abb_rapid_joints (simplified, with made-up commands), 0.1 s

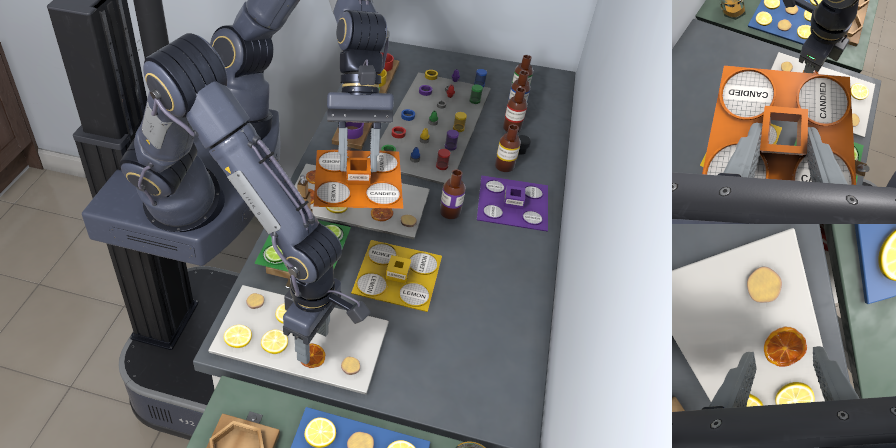R joints 7 27 -23 102 -11 45 -7, 419 -395 900, 0 0 -100, -21 -98 0, 55. L joints -20 34 31 90 -17 41 -22, 429 -164 1113, 17 -60 -79, -96 -26 0, 40. Torso joints 517. Camera 642 -1069 1876, -19 69 -70, 96 28 2
T_ROB_R: MoveAbsJ [7.0,26.6,-22.7,101.8,-11.1,44.9,-7.3], v10, fine, tool0;
T_ROB_R: g_MoveTo 54.9;
T_ROB_L: MoveAbsJ [-20.2,34.1,31.1,90.3,-17.4,41.4,-21.5], v10, fine, tool0;
T_ROB_L: g_MoveTo 40.2;
Set_torso [517.4];

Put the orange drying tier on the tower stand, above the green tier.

T_ROB_R: MoveAbsJ [6.9,26.6,-22.7,101.8,-11.2,44.9,-7.2], v10, fine, tool0;
T_ROB_L: MoveAbsJ [-17.7,31.1,36.8,94.7,-13.6,43.5,-27.0], v300, fine, tool0;
T_ROB_L: g_MoveTo 37.4;
